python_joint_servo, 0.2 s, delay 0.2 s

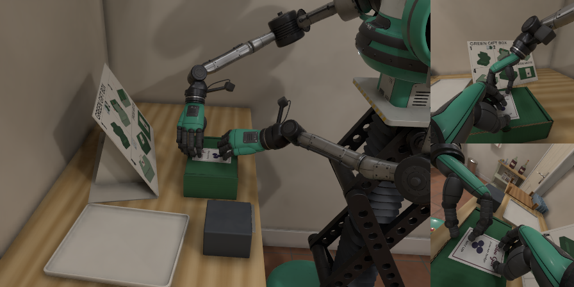R joints 56 27 -78 60 104 -54 -66, 494 -75 91, -9 2 -100, 14 99 1, 30, tips 15 24 124, 21 69 126, 4 69 125, -13 70 122, -28 72 109. L joints -1 16 -48 101 149 35 -89, 399 -70 106, 29 -58 -76, -96 -17 -24, 18, tips 15 -30 125, 21 -64 125, 4 -64 126, -12 -64 122, -27 -66 109. Torso joints 406. Base. Camera 432 921 671, 1 -87 -49, -100 -4 4
right.servo_j([0.980, 0.477, -1.364, 1.039, 1.819, -0.946, -1.149])
right.gripper.move(0.030)
right.move_thumb(0.015, 0.024, 0.124)
right.move_index(0.021, 0.069, 0.126)
right.move_middle(0.004, 0.069, 0.125)
right.move_ring(-0.013, 0.070, 0.122)
right.move_little(-0.028, 0.072, 0.109)
left.servo_j([-0.016, 0.281, -0.841, 1.755, 2.593, 0.603, -1.558])
left.gripper.move(0.018)
left.move_thumb(0.015, -0.030, 0.125)
left.move_index(0.021, -0.064, 0.125)
left.move_middle(0.004, -0.064, 0.126)
left.move_ring(-0.012, -0.064, 0.122)
left.move_little(-0.027, -0.066, 0.109)
torso.move(0.406)
base.move(0.000, 0.000, 0.000)

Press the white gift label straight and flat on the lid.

right.servo_j([0.979, 0.470, -1.366, 1.027, 1.819, -0.950, -1.153])
right.gripper.move(0.032)
right.move_middle(0.004, 0.073, 0.127)
left.servo_j([-0.025, 0.285, -0.843, 1.769, 2.586, 0.609, -1.556])
left.gripper.move(0.019)
left.move_thumb(0.015, -0.030, 0.124)
left.move_index(0.021, -0.063, 0.125)
left.move_middle(0.004, -0.063, 0.126)
left.move_little(-0.027, -0.065, 0.109)
